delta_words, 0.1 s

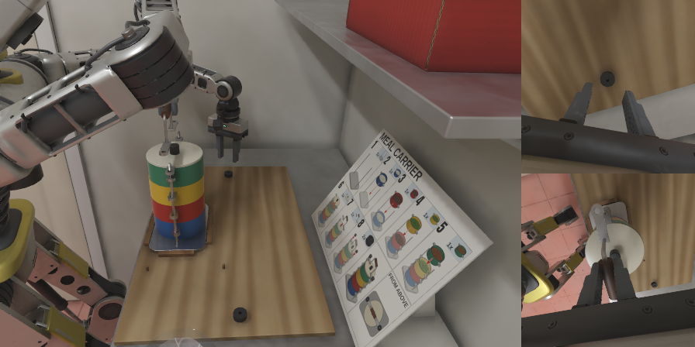R -188 281 755, 0 100 0, 100 0 8, 17. L -78 512 995, 0 100 0, -88 0 47, 42. Base. Camera 599, 2 50 87, 100 -4 0

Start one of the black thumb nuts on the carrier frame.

R right 4 down 3 near 3 tipaway 0 close 17 L right 0
